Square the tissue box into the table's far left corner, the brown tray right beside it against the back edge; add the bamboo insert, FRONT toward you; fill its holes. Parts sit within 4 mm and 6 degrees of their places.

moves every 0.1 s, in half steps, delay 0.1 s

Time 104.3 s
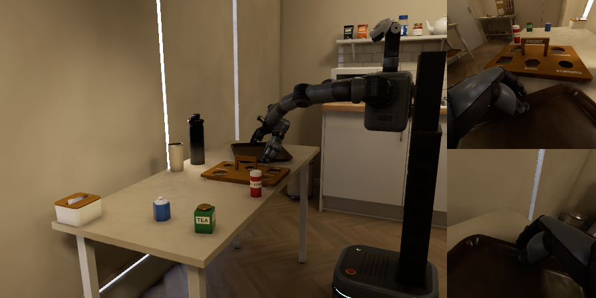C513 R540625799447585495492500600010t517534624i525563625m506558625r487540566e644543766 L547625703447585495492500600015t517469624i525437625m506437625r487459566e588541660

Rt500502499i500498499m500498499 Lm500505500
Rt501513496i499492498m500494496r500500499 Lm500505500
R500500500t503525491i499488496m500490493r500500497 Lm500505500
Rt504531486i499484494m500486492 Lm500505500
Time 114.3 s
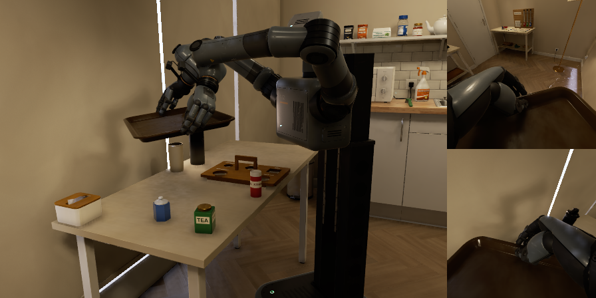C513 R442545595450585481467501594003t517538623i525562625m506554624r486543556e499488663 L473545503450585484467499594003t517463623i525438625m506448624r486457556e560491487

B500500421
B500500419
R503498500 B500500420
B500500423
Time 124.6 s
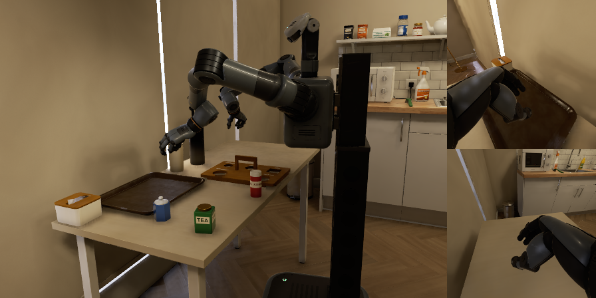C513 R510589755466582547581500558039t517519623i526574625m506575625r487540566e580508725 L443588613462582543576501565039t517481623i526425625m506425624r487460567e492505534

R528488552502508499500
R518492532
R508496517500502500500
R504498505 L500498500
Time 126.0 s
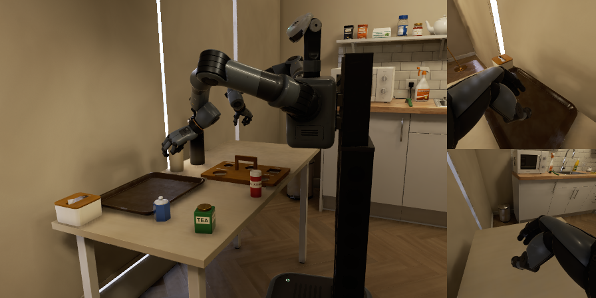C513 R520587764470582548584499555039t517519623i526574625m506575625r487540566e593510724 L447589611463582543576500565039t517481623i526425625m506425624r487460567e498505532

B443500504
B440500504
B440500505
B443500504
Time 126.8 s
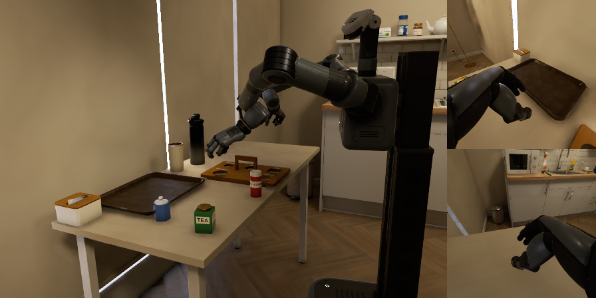C513 R563586750468582548583500556039t517519623i526574625m506575625r487540566e635510712 L493587596461582543575500567039t517481623i526425625m506425624r487460567e543505519

hold
L496504501
hold
hold
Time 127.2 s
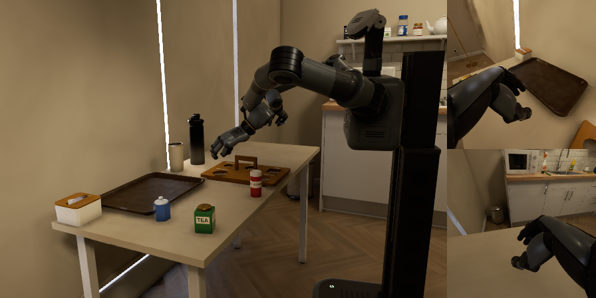C513 R564587750468582547582500557039t517519623i526574625m506575625r487540566e638510712 L495588595462582542574500567039t517481623i526425625m506425624r487460567e546505518

hold
hold
hold
hold
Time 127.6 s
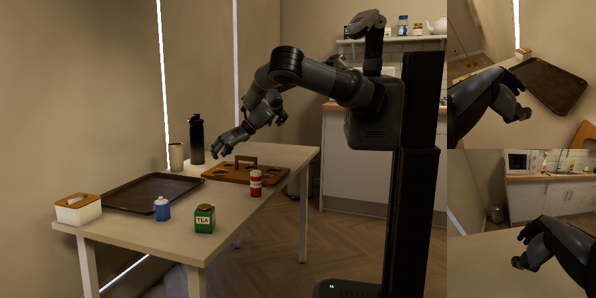C513 R565586750468582548583500556039t517519623i526574625m506575625r487540566e638510712 L496588595462582542574500567039t517481623i526425625m506425624r487460567e546505518

hold
L507500512499498498500t500502500i500499500m500499500
L514500527496494495500t500503500i500497500m500498500
L522502549494490492500
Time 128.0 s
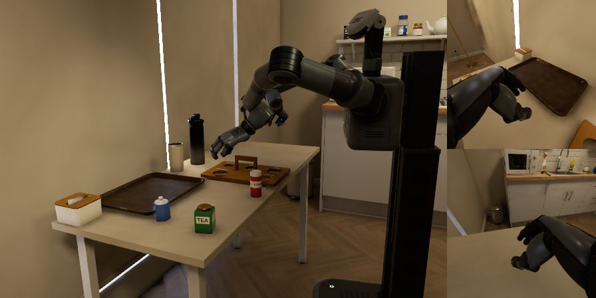C513 R565586750468582548583500556039t517519623i526574625m506575625r487540566e638510712 L496588596462582542574500567040t517481623i526425625m506425624r487460567e546505519

L531502570491488489500
L542504592489484486500
L549504607488482484500
L553506614486480483500
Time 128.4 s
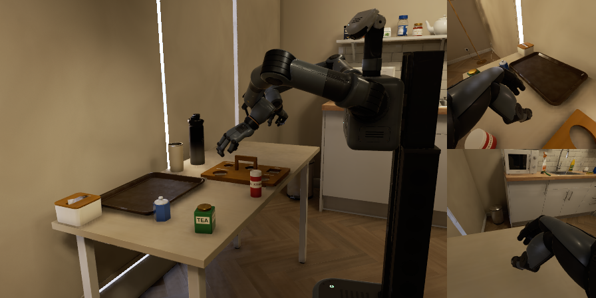C513 R565586750468582548583500556039t517519623i526574625m506575625r487540566e638510712 L502589610465588533567499574044t517484623i526423625m506423624r487460567e543507536

L554506618488478482500
L554506618488478482500
L552504612489480483500
L543504596489484486500
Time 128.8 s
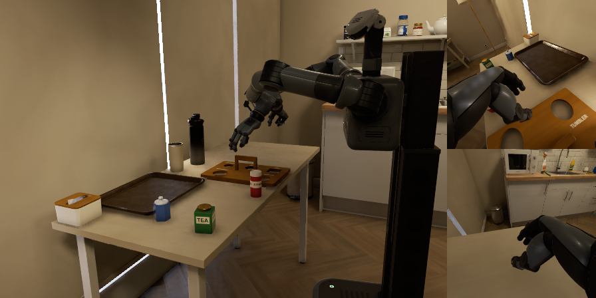C513 R565587750468582548583500556039t517519623i526574625m506575625r487540566e638510712 L514590635473594519554499584044t517484623i526422625m506423624r487460567e546515566

L536504577491488489500
L525502554497490493500
L515502534499494496500
L505500516499498498500
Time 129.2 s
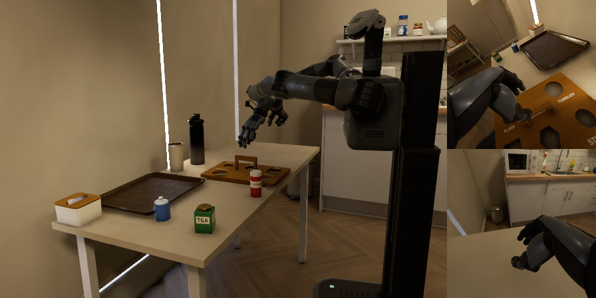C513 R565587750468582548583500556039t517519623i526574625m506575625r487540566e638510712 L523591652481598510545500589044t517484623i526422625m506423624r487460567e558524587

hold
hold
hold
hold
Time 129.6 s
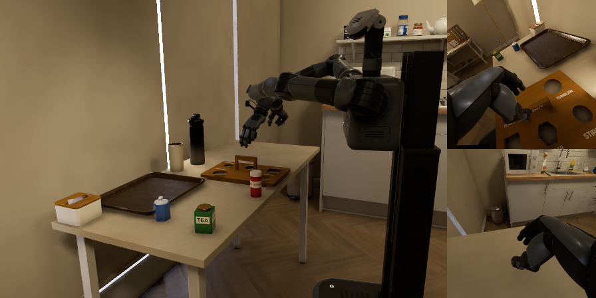C513 R565587750468582548583500556039t517519623i526574625m506575625r487540566e638510712 L523591654482598509544500590044t517484623i526422625m506423624r487460567e561525590

L498500501
hold
hold
hold
Le495512497
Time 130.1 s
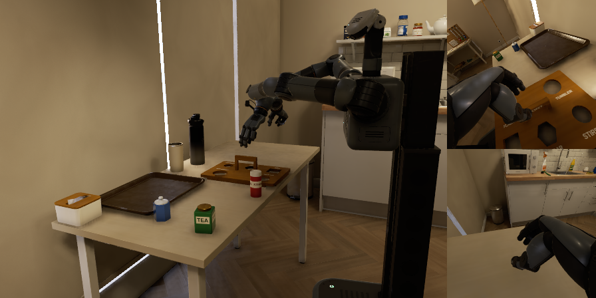C513 R565587750468582548583500556039t517519623i526574625m506575625r487540566e638510712 L523591655481598509544500590044t517484623i526422625m506423624r487460567e561525590

Le491524495
Le491528495
Le491532492
L500500500e494530492
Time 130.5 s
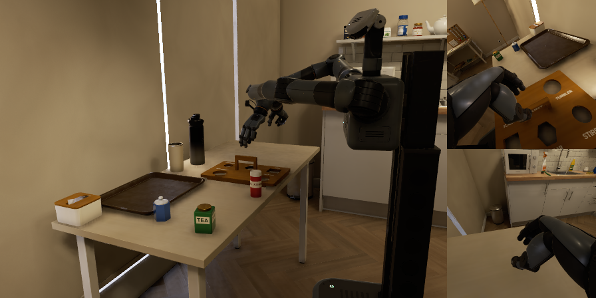C513 R565587750468582548583500556039t517519623i526574625m506575625r487540566e638510712 L523591655482598509544500590044t517484623i526422625m506423624r487460567e559529589

Le495530494
L498502501t500496500i500503500m500503500e499532496
L497512502t500495500i500505500m500505500e503518500
L497526502501498502500t500495500e507504505
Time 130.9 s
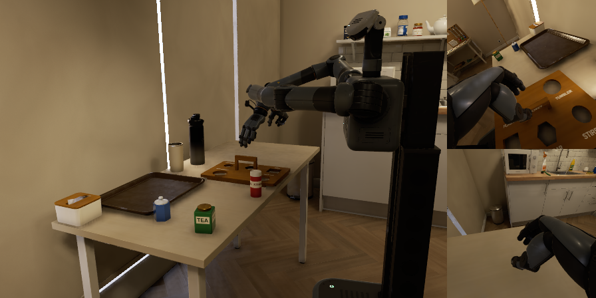C513 R565586750468582548583500556039t517519623i526574625m506575625r487540566e638510712 L523592655482598509544500590043t517483623i526423625m506424624r487460567e558536587

L498540504t500496500i500505500m500505500e512506511
L497550505t500497500i500505500m500505500e516512513
L494552505t500497500i500505500m500505500
L494546502t500497500i500505500m500505500
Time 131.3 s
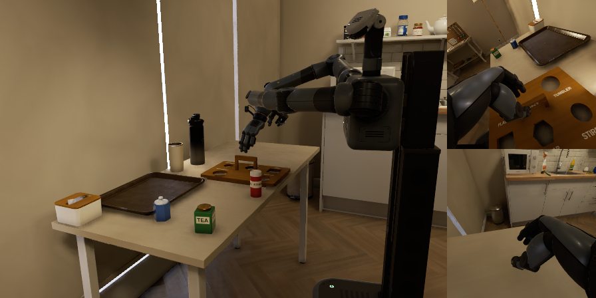C513 R565586750468582548583500556039t517519623i526574625m506575625r487540566e638510712 L522600655481598509543500590031t517478623i526430625m506430624r487460567e561538590

L497528500t500496500i500505500m500505500
Lt500496500i500505500m500505500
Lt500496500i500505500m500505500
L500498500t500496500i500505500m500499500
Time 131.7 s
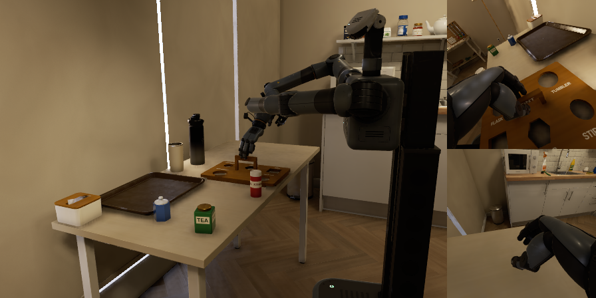C513 R565587750468582548583500556039t517519623i526574625m506575625r487540566e638510712 L521606656481598509543500590021t517474623i525436625m506436625r487460567e563541591

Lt500496500i500500499m500499500
Lt500496500i500499500
Lt500496500
Lt500496500
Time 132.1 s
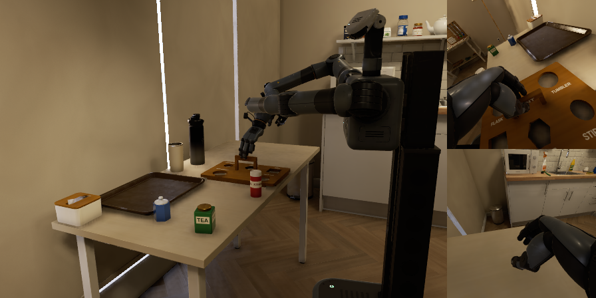C513 R565587750468582548583500556039t517519623i526574625m506575625r487540566e638510712 L521606656481598509543500590016t517469623i525436625m506436625r487460567e563541591

Lt500496500
Lt500496500
Lt500506500i500500499
Lt500514499i501494499m500494499
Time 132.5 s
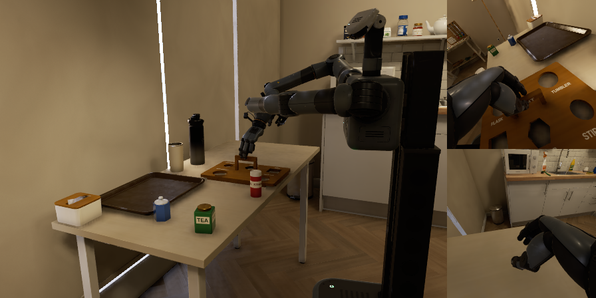C513 R565586750468582548583500556039t517519623i526574625m506575625r487540566e638510712 L521606656481598509543500590012t517465624i525436625m506436625r487460567e563541591

Li501492499m500493499
Lt500507500i501494500m500495500
Li500499500
hold
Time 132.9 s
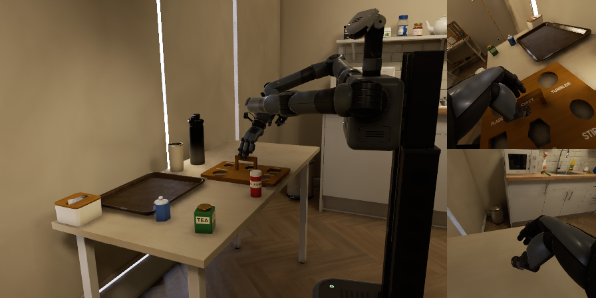C513 R565587750468582548583500556039t517519623i526574625m506575625r487540566e638510712 L521606656481598509543500590031t517477623i526429624m506429624r487460567e563541591

Lt500499500m500501500
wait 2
R500504500 L500504500
R500512500e500514500 L500512500e499512498
R500518500e503522500 L500518500e499518498
R500512500e503518500 L500514500e499514498
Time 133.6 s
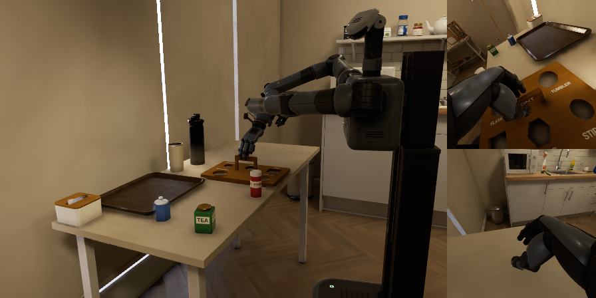C513 R565588750468582548583500556039t517519623i526574625m506575625r487540566e637511712 L521607656481598509543500590030t517477623i526430624m506430625r487460567e563542591

hold
hold
hold
hold
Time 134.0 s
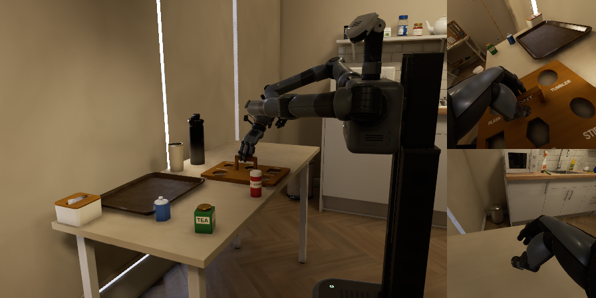C513 R565589750468582548583500556039t517519623i526574625m506575625r487540566e638513712 L521609656481598509543500590030t517477623i526430624m506430625r487460567e563544591

hold
Lt500496500i500503500m500505500
hold
Lt500496500i500503500m500505500
Lt500497500i500503500m500505500
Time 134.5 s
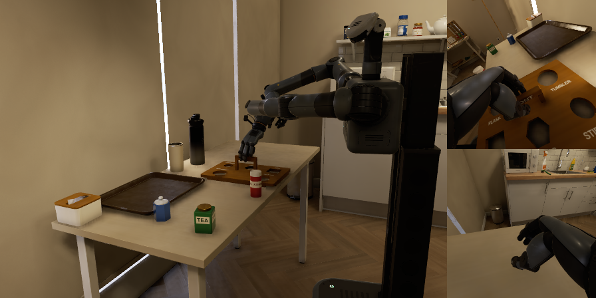C513 R565589750468582548583500556039t517519623i526574625m506575625r487540566e638513712 L521609656481598509543500590023t517473623i525432624m506434625r487460567e563544591

Lt500497500i500503500m500505500
Lt500497500i500503500m500500499
Lt500497500i500503500m500499499
Lt499497500i500503500
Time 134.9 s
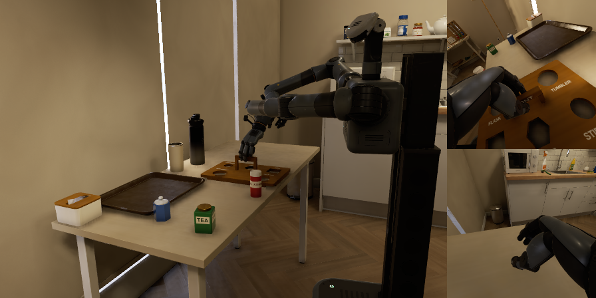C513 R565589750468582548583500556039t517519623i526574625m506575625r487540566e638513712 L521609656481598509543500590017t517470623i525436624m506436625r487460567e563544591

Lt499497500i500499500
Lt500496500
Lt500496500i500499500
Lt500496500i500499500
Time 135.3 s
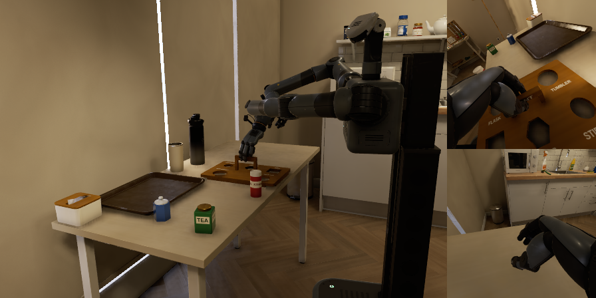C513 R565589750468582548583500556039t517519623i526574625m506575625r487540566e638513712 L521609656481598509543500590014t517466623i525435624m506435624r487460567e563544591

Lt500496500
Lt500498499i500501500m500502500
Lt501489496i499506499m500506498r500500498
Lt503480492i499511497m500511496r500500497
Lt503477490i499512496m500512495r500500497
Lt503477490m500512495r500500497
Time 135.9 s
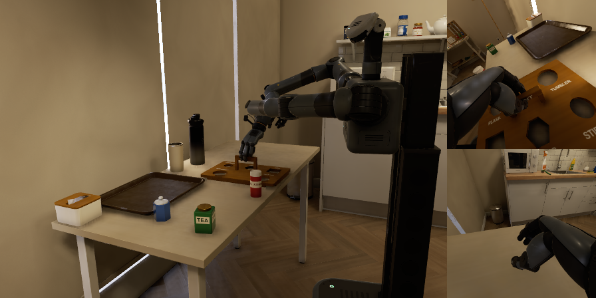C513 R565589750468582548583500556039t517519623i526574625m506575625r487540566e638513712 L521609656481598509543500590009t517462623i525437624m506437624r487460564e563544591

Lr500500497
Lr500500497
Lr500500497
L500492500
L500480500r500499497
